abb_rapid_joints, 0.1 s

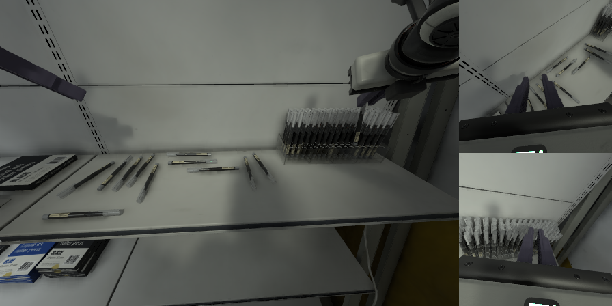R joints 123 38 -90 103 61 -91 59, 604 -215 1287, 83 -23 -50, -12 -96 25, 9. L joints 100 82 -37 105 103 -103 12, 405 405 1314, 71 -23 -67, -31 -95 0, 30. Torso joints 374. Base. Head 13 31. Camera 157 20 1367, 84 20 -51, 23 -97 0
T_ROB_R: MoveAbsJ [122.6,38.1,-89.8,102.5,60.7,-91.4,58.6], vmax, fine, tool0;
T_ROB_R: g_MoveTo 9.5;
T_ROB_L: MoveAbsJ [100.5,81.8,-36.9,104.7,102.6,-103.0,11.9], vmax, fine, tool0;
T_ROB_L: g_MoveTo 29.8;
Set_torso [374.2];
Set_base [0.0,0.0,0.0];
Set_head [13.2,30.9];

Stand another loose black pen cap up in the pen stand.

T_ROB_R: MoveAbsJ [122.2,38.8,-88.4,100.6,63.1,-90.8,57.7], vmax, fine, tool0;
T_ROB_R: g_MoveTo 0.0;
T_ROB_L: MoveAbsJ [100.5,81.8,-36.8,104.8,102.5,-103.1,11.9], vmax, fine, tool0;
Set_base [-0.1,0.0,0.0];
